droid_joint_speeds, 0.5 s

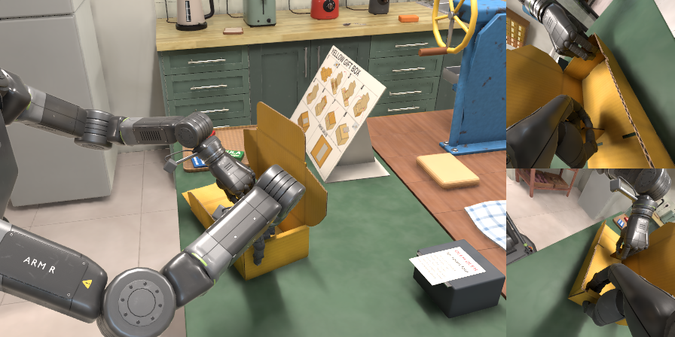R joints 56 17 -49 69 76 -86 -62, 509 -64 50, 3 -10 -100, -15 98 -10, 5, tips 16 38 123, 23 57 123, 6 58 122, -10 43 54, -22 42 50. L joints 41 35 -46 95 51 -61 -25, 528 143 35, 26 13 -96, -49 87 -1, 0, tips 16 -38 106, 19 -53 107, 7 -45 62, -10 -43 55, -22 -42 51. Torso joints 347. Base. Camera 331 -808 688, 20 85 -49, 97 -25 -3

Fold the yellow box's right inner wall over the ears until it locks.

[0.01, -0.02, -0.05, -0.01, -0.07, 0.00, 0.04, 1.00, 0.000, -0.004, 0.002, 0.000, 0.002, 0.000, 0.000, 0.002, 0.001, 0.000, 0.000, 0.000, 0.000, 0.000, 0.000, 0.00, 0.00, 0.00, 0.00, 0.00, 0.00, 0.00, 0.99, 0.000, 0.002, 0.002, 0.000, 0.000, 0.002, 0.000, 0.000, 0.000, 0.000, 0.000, 0.000, 0.000, 0.000, 0.000, 0.000, 0.000, 0.000, 0.000]
